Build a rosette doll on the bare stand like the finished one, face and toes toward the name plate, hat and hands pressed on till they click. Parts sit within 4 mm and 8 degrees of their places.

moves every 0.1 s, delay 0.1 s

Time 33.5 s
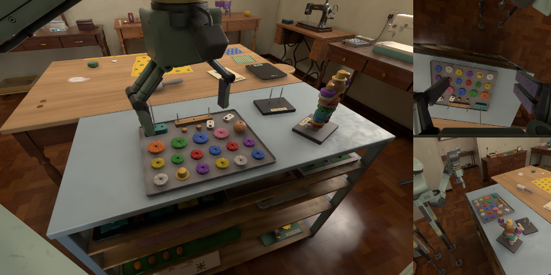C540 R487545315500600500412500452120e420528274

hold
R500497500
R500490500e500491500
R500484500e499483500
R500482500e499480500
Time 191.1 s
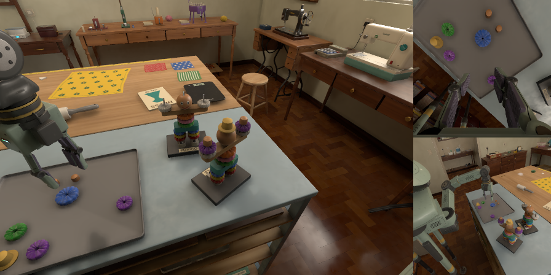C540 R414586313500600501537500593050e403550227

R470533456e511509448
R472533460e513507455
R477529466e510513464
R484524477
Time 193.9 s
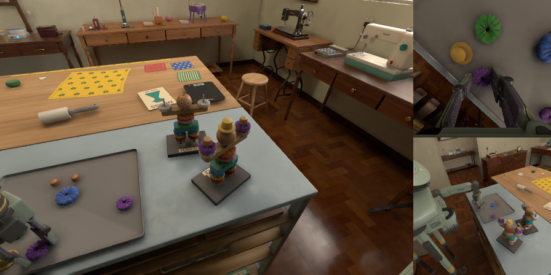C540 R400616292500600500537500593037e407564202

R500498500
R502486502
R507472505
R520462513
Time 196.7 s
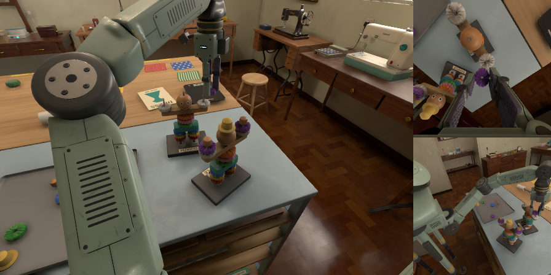C540 R497565383500600500537500593029e451535312

hold
hold
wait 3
R493501507
R487503513
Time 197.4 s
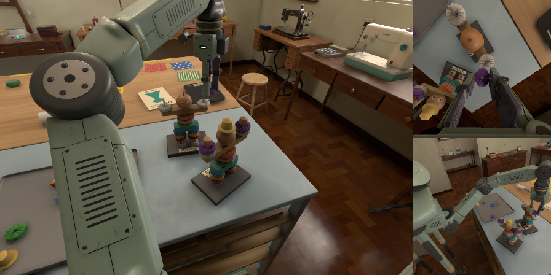C540 R496565384500600500537500593029e451536312

R489505512
R495506506
R499506502
R499507501
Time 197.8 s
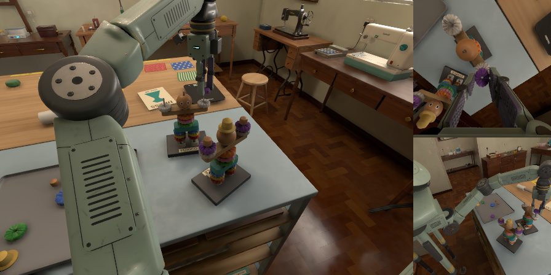C540 R493567388500600500537500593029e451537314

R500511500
R500514500
R499515500
R500511500
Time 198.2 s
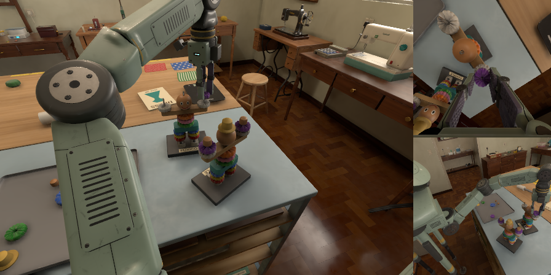C540 R492573388500600500537500593033e449539314

R500506500500500500490
R500502500500500500490
R500500500500500500490
hold
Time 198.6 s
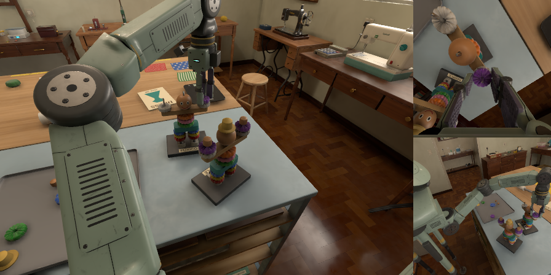C540 R492574388500600500537500593038e448540314

hold
hold
R500500500500500500511
hold
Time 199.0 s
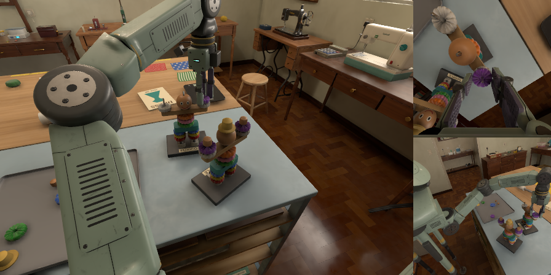C540 R492574388500600500537500593040e448540314

hold
hold
R500493499
R499480497
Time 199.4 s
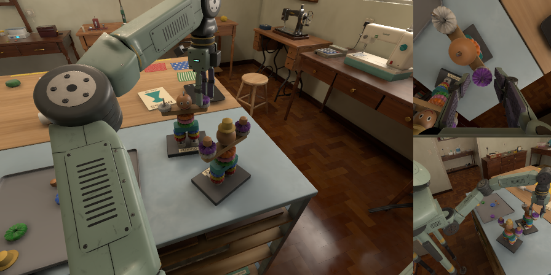C540 R492574388500600500537500593050e449539313

R495474486500499500500
R487478468500497500500
R480488453500495500500
R476499443500494500500e453493458
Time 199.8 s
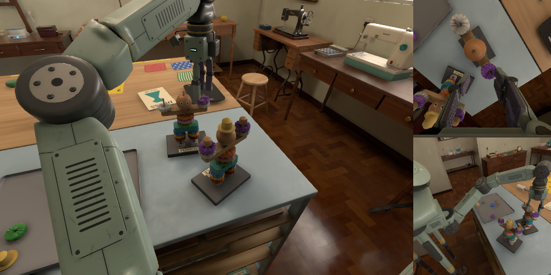C540 R488564376500600501533499594050e441534304

R473509441499493500500e451500454
R470516443499492500500e454504452
R466522446499492500500
R463527450498492499500
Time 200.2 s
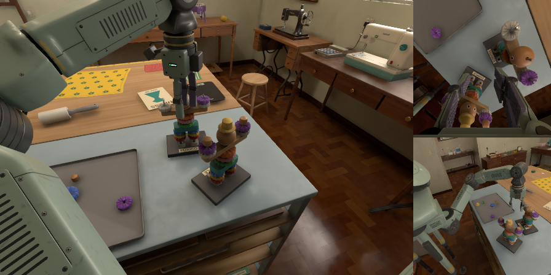C540 R477569354499600502524499597050e420535283

R461531457498492499500
R459535461499492500500
R457538465499493500500e472526453
R457539468499493500500e475530454
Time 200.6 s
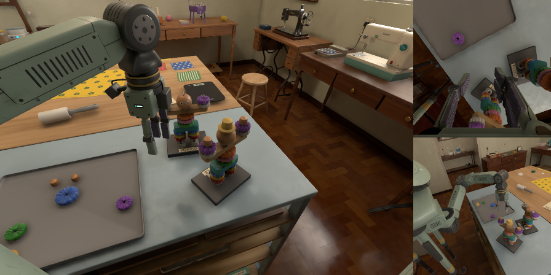C540 R460583336500600501513499599050e407543262

R459539471499494500500
R463538473499495500500
R472531480499496500500
R482524488
